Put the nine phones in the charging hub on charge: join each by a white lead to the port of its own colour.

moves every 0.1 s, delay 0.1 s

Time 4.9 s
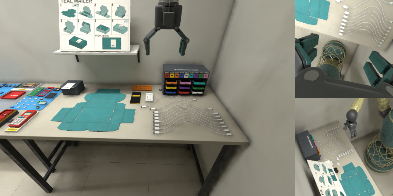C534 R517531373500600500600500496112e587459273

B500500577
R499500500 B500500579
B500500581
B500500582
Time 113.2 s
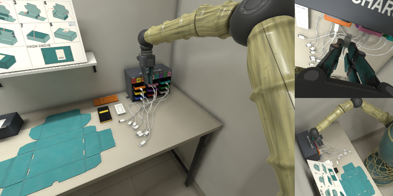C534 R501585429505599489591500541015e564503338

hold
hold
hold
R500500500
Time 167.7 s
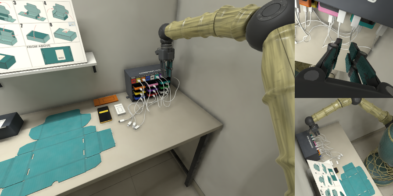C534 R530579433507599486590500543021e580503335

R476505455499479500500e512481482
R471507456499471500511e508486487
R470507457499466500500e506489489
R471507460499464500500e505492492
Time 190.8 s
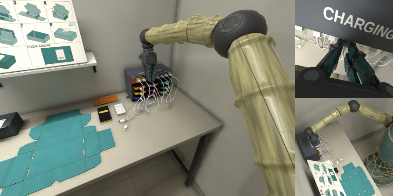C534 R506585437508598483591500541015e560512344

R496499508503500501500
hold
R498499505
hold
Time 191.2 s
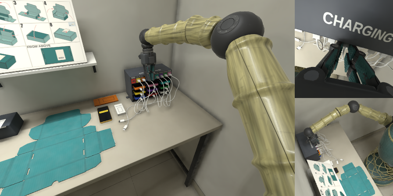C534 R505585439507598484591500541015e559513344

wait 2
R498499504
R499499502
R499499501
R500499499
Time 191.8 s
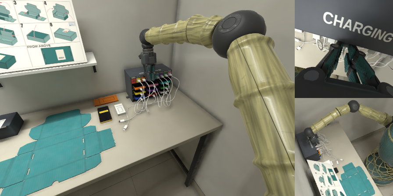C534 R505585438507599485591499541015e560512343

R500499499501499501500
hold
hold
R500498499500500500510
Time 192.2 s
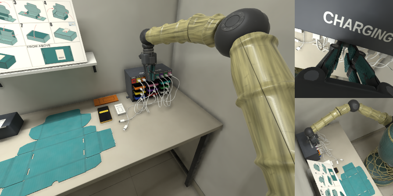C534 R506585438507599486591500541015e561511343

R500498499500500500507
hold
hold
R501497498
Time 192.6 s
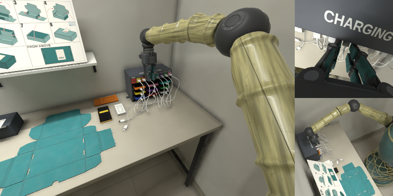C534 R506585438507599486591500541022e561511343

R502489495
R505484485
R510485472e524476483
R506489462500499500500e527473479
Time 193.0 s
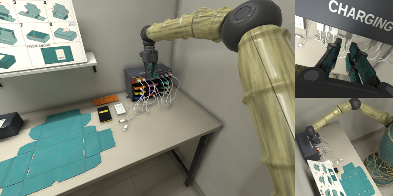C534 R508580431507599486591499541022e567504338

R494494457500496501500e519475479
R481500457499487500500e510480483
R475503460499475500500e503488490
R474505466499467500510e501493494
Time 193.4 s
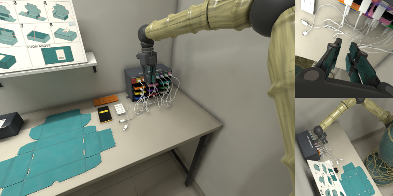C534 R501579411510599489576500565022e572495330

R476506469499464500500e501497497
R477504471499463500500e501498498
R477504473499463500500e501499499
R477504474499463500500e501500501
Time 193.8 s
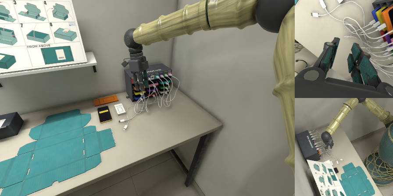C534 R491581400515599495536500593032e572493329

R478505475500463500500e502502501
R479506475500463500500e503503501
R480506475499463500500e503504503
R480509477499463500500e503505505
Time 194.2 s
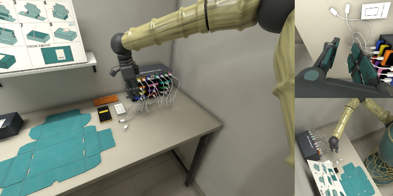C534 R482584389516599504479500598032e573494330

R481515478500463500500e504509507
R483522480500463500500
R487528484499463501500
R490533489499464501500e509522515
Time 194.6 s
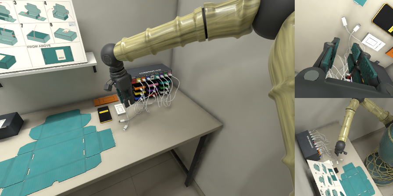C534 R474593380512599512429500571032e575499334

R495538495500466500500e511526517
R498541498500471500500e509526516
R499539499500479501500e506523514
R500533499500488501500e502518511
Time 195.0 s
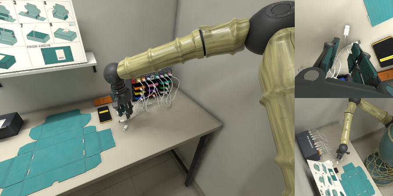C534 R473612379505599516405500532032e578510340

R500525500e499512507
R500517500e498508505
Re499503502
R500500499
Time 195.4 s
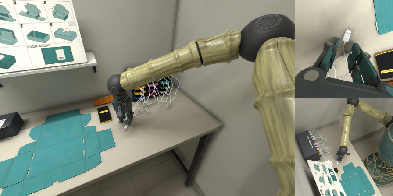C534 R473618379505599516405500530032e577514343

hold
hold
R500507499500501500492
R500513498
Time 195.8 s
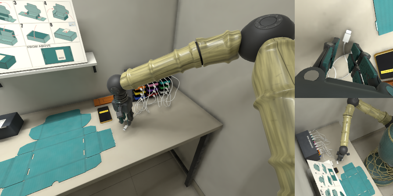C534 R473619379505599516405500531032e577514343

R500514499
R500512500
Re499505503
R500501499
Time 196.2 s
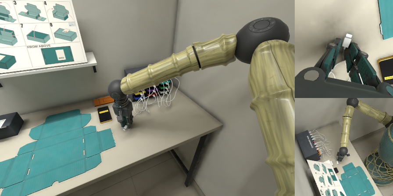C534 R473624378505599516405500531024e576516344

hold
R500500500
R500500500500500500476
hold
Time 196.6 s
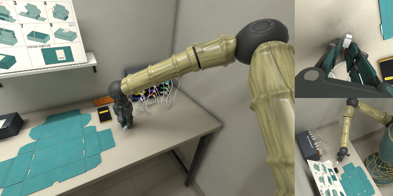C534 R473624378505599516405500531023e576516344

hold
hold
hold
hold
R507496497
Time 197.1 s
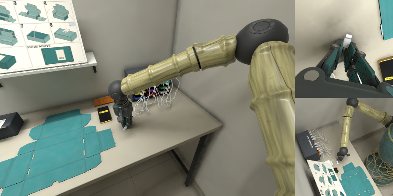C534 R473624378505599516405500531015e576516344

R516493493500501499500
R525491489500505500500e522491490
R531491486500511500500e527490487
R537492482500519500500e527486484
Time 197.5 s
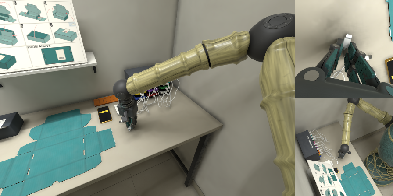C534 R483621374506598516408499539015e585512340

R542493478499527499500e527482481
R544492477499532499500e526481478
R544491478499536499500e526482477
R539484487499537499500e523481477
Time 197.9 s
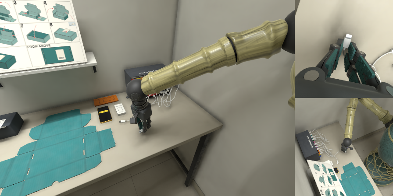C534 R505616363513599510441500581015e598504330

R532475498499538499500e518481478
R517469512499538499500e505483484
R505467523500538499500e493484489
R498466528500537499500e486484493
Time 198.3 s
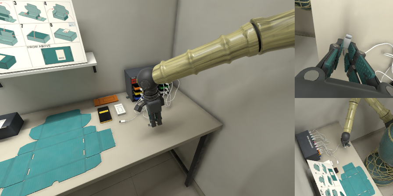C534 R511605368516599502488500599015e601497323

R496466529500537500500e484485495
R494468530500537500500e481487497
R491470532501537500500e477490500
R484475536501537499500e470494505
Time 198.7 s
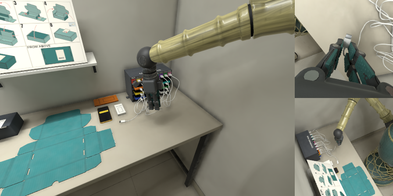C534 R509591381514599493543501590015e593491321

R480480540500537499500
R476487542500534500500
R473492542501531500500
R475496538502524500500e466510516
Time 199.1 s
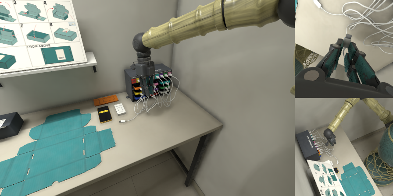C534 R497583401508599485586500551015e576492327

R479498535502517500500e472513516
R483501532501509500500e475515516
R485502529e477517515
R487504525
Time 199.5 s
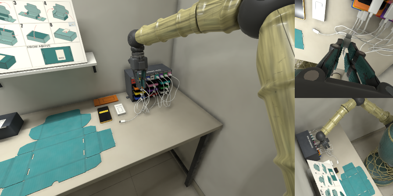C534 R490583414507599485591500541015e564499334

R489504523
R491504520
R492504516
R495503509
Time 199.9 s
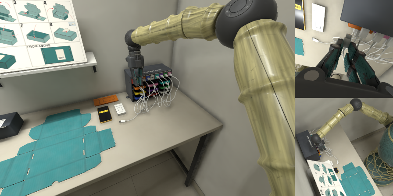C534 R486585423507599485591500541015e556505339

hold
hold
hold
hold
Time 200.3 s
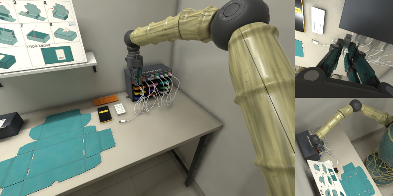C534 R486585424507599486591500541015e555506339

hold
R498499501
R495499503
R495500505
R497501504
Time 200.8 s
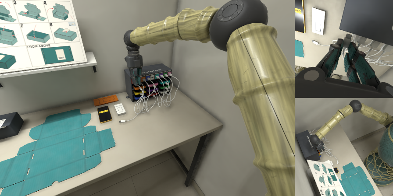C534 R485585425507599485591500541015e554507340

R499500502
hold
hold
hold
hold
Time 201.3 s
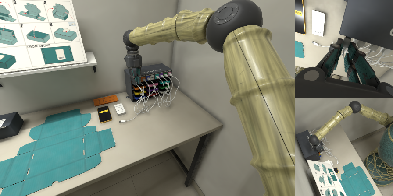C534 R484585426507599486591500541015e553507340

R499500502
R497500503
R497500504
R497499505
R497500506
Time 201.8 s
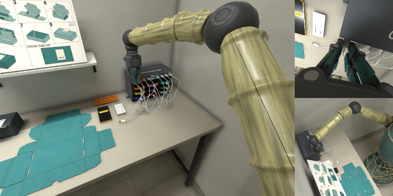C534 R483585427507599485591500541015e551509341

R497500507501500501500
R496500508503500501500
R496500508503500502500
R497500506
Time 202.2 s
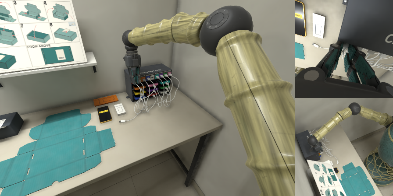C534 R482585429506599485591500541015e550510343

R497500506503500501500
hold
hold
hold
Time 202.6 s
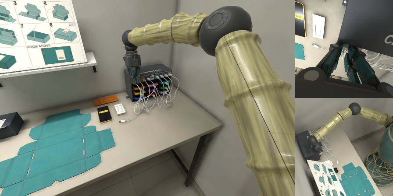C534 R482585429507599486591500541015e549510343

R498500505
R499500503
R499500501
R500500500e507498500
hold
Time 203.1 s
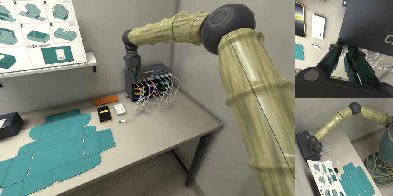C534 R483585428506599487591500541015e551509342

hold
R500499500
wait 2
R501499500500500500510
R501499500500500500507
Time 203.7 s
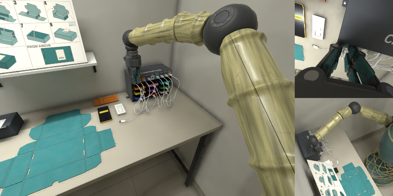C534 R483585428506599487591500541018e552509342

hold
hold
R499496498
R501489495
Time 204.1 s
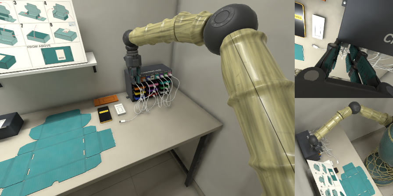C534 R483585428506599488591500541022e552509341

R505485485
R511485472
R508489462500496500500
R499496457499490500500e520479483
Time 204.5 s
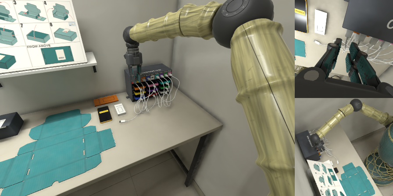C534 R486580420506599488591500542022e559499335

R487504456499481500510e513487489
R480508456499471500500e506492493
R477512458499466499500e500496497
R477516462499464499500e498501501
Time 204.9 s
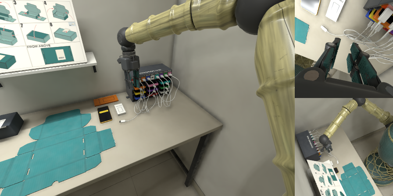C534 R480581400510599490571500570032e563494331

R481524469498463499500e498506505
R485532475498463499500e498511509
R489538482499465499500e499516513
R493541491500469500500e500519515
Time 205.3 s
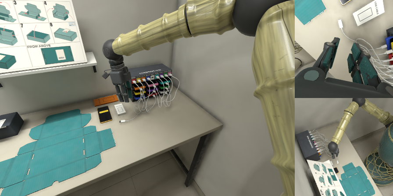C534 R472594387516599496523500597032e562498334

R498542497500474500500e501520515
R500540499499480500500e500520514
R500534499500487500500e499517511
R500526500
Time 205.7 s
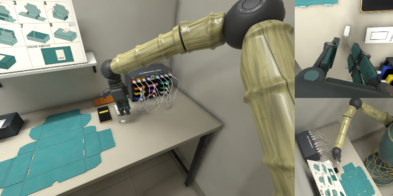C534 R471612386517599502486501599032e561507340

R500516499500499500500
R500507499
hold
hold
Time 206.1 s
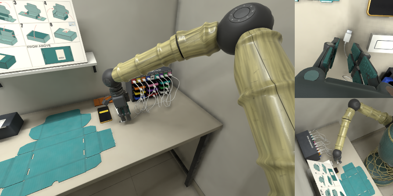C534 R471618386517599502484500599032e561509341

R499507501500500500492
R499514501
R499516501
R499512500
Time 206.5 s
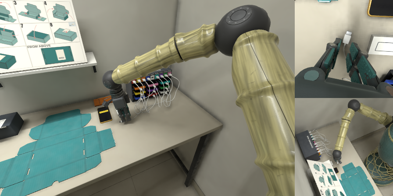C534 R471622386517598502484500599024e559511343

R500506499
hold
R500500500
R500500500500500500476
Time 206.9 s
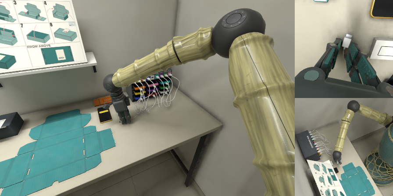C534 R471624386517599502484500599024e558511343

hold
hold
hold
hold
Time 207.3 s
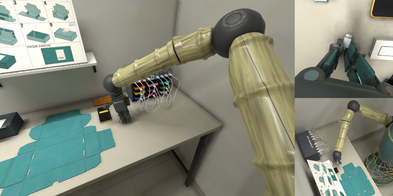C534 R471624386517599502484500599015e559511343

hold
R509496498e511498499
R519493496500501500500e520494496
R527490495500503501500e525490492
R531488494500505500500e528488489
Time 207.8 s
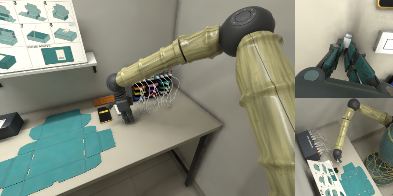C534 R480621384516599502487500599015e566509341

R536486492500510499500e532486487
R542486490500514499500e535485484
R547485489500517500500e538483481
R551485489499520500500e539483478
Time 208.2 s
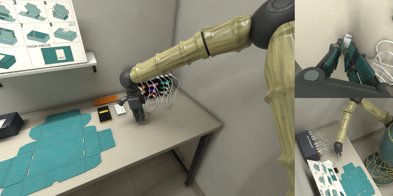C534 R496616380517599500506499600015e582502334

R551481493499522499500e538484476
R549478499499524499500e535487476
R544471510499525499500e529488478
R538467520499526499500e521490482
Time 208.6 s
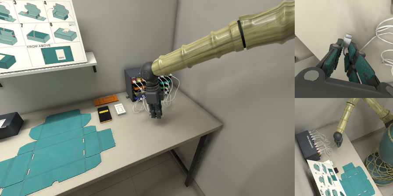C534 R520604382515599492545501589015e598496323

R533464527500526499500e514491486
R528464531500525499500e507493490
R522466537500524499500e497496497
R512470543500523499500e487499506
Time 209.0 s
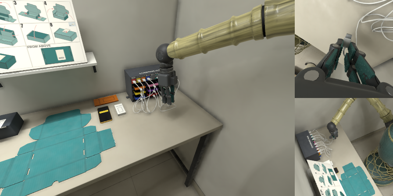C534 R531588396511598486575501566015e601493319

R497479547500521499500e474504517
R484487549500518499500e465510524
R479493547501515499500e462514526
R480497543501512499500e465516524
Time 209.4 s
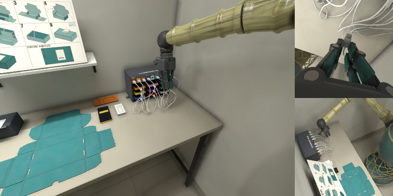C534 R526583417508598483590500544015e588497328

R482500537e469518522
R484503533501502500500e473518520
R485505528501500500500e476518518
R487505524
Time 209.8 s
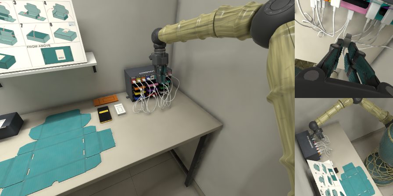C534 R520583430507598483591500540015e576505338

R489505521
R491504517
R495502510
hold
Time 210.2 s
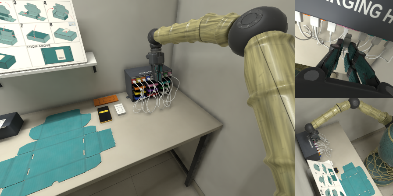C534 R516585437507598483591500541015e569511342

hold
hold
R497500502
R494501503
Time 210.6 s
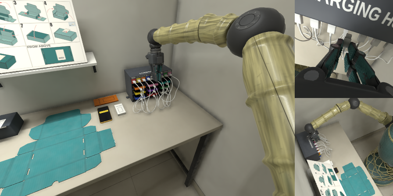C534 R515585438507598484591500541015e568511342

R494501504
R496500504
hold
hold
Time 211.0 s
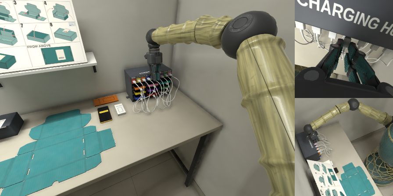C534 R514585439507598484591500541015e566512343

hold
R499499502
R498499504
R497500505
R498500505
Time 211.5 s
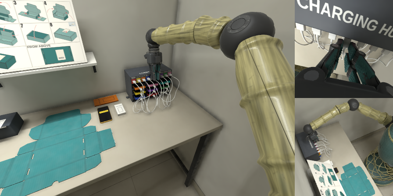C534 R514585440507598483591500541015e564514344

R498500505
R497500507
R496500509502500501500
R496500509503500501500
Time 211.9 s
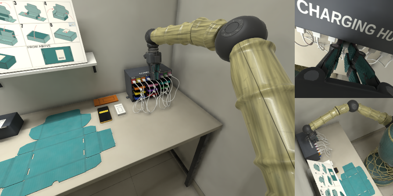C534 R513585442508598482591500541015e562516346

R496500507
R497500506503500501500
hold
hold
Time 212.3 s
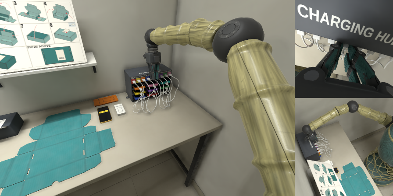C534 R513585443507598483591500541015e562516346

hold
R498500504
R498500503
R499500501
R499499500
